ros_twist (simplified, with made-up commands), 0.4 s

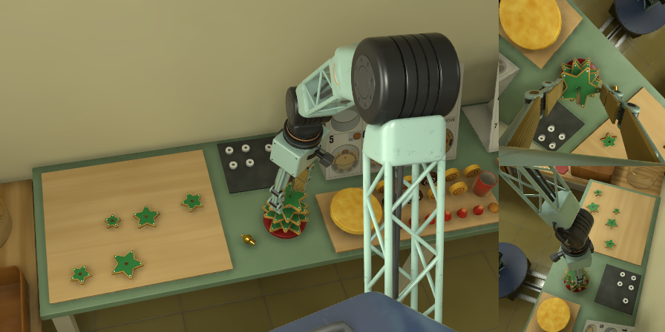R 714 -37 134, -1 0 -100, -57 82 1, 82. Base. Camera -92 374 1424, 57 -21 -80, -24 -97 8

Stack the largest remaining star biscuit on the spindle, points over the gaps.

twist: {linear: {x: -0.001, y: -0.001, z: -0.037}, angular: {x: 0.00, y: 0.00, z: 0.00}}
gripper: {position: 0.079}
cmd_vel: {linear: {x: 0.000, y: 0.000}, angular: {z: 0.000}}
